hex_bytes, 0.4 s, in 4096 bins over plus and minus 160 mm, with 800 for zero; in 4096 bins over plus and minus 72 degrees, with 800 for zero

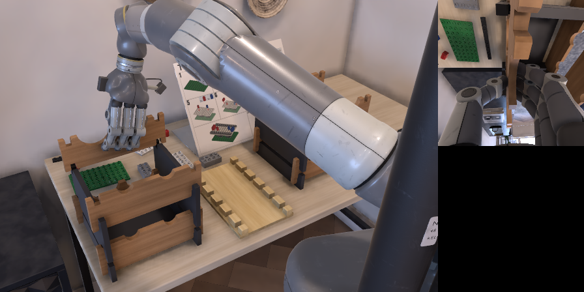R -244 574 881, -23 95 -23, 52 -8 -85, 6, tips 0 -16 176, 30 13 178, 0 13 178, -30 14 178. Camera 797, 0 56 83, 100 0 0

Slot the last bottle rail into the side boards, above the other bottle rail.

8567E99047FC7FD7FCFFF800800800800800800800800800800800800
